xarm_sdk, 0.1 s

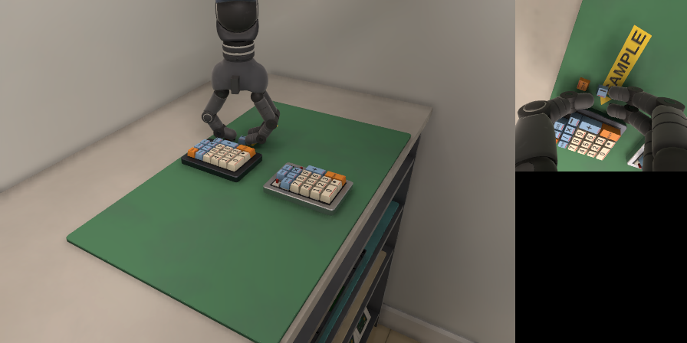R 899 -101 20, -1 0 -100, -62 -78 0, 20, tips 0 -22 159, 15 21 160, -15 20 160. Base. Camera 194 257 458, 73 -41 -55, -49 -87 -1
arm.set_servo_cartesian([899.3, -100.9, 19.7, 179.8, 0.4, -38.5])
arm.set_gripper_position(114)
arm.move_thumb(0.0, -22.4, 159.1)
arm.move_index(15.2, 20.6, 160.2)
arm.move_middle(-15.2, 20.5, 159.8)
base.move(0.0, 0.0, 0.0)

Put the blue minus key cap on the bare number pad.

arm.set_servo_cartesian([898.5, -101.6, 16.0, 179.9, 0.4, -38.6])
arm.set_gripper_position(116)
arm.move_thumb(0.0, -22.5, 159.0)
arm.move_index(15.2, 21.4, 160.2)
arm.move_middle(-15.2, 20.6, 159.8)
